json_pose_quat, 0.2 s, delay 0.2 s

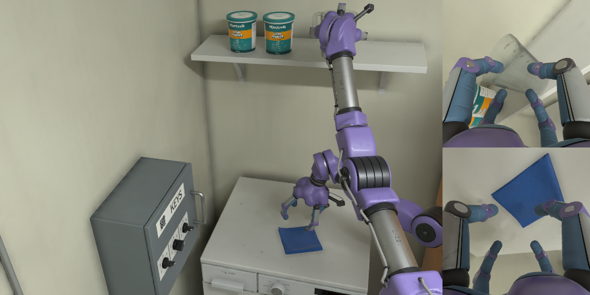R 818 -22 940, 26 17 -95, 18 96 22, 100, tips 0 -60 179, 60 0 179, 0 60 179, -60 0 179. L 842 -158 1610, 72 -62 -30, -67 -74 -8, 66, tips 0 43 179, 46 0 178, 0 -42 179, -42 0 179. Camera -308 838 2087, 77 -37 -51, -46 -88 -6
{"right": {"position": [0.818, -0.022, 0.940], "rotation": [0.121, 0.102, 0.982, 0.098], "gripper": 0.100, "thumb": [0.000, -0.060, 0.179], "index": [0.060, 0.000, 0.179], "middle": [0.000, 0.060, 0.179], "ring": [-0.060, 0.000, 0.179]}, "left": {"position": [0.842, -0.158, 1.610], "rotation": [0.184, 0.743, -0.312, 0.562], "gripper": 0.066, "thumb": [0.000, 0.043, 0.179], "index": [0.046, 0.000, 0.178], "middle": [0.000, -0.042, 0.179], "ring": [-0.042, 0.000, 0.179]}}

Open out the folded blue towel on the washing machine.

{"left": {"position": [0.844, -0.161, 1.612], "rotation": [0.190, 0.736, -0.308, 0.572], "gripper": 0.111, "thumb": [0.000, 0.069, 0.179], "index": [0.069, 0.000, 0.179], "middle": [0.000, -0.069, 0.179], "ring": [-0.069, 0.000, 0.179]}}
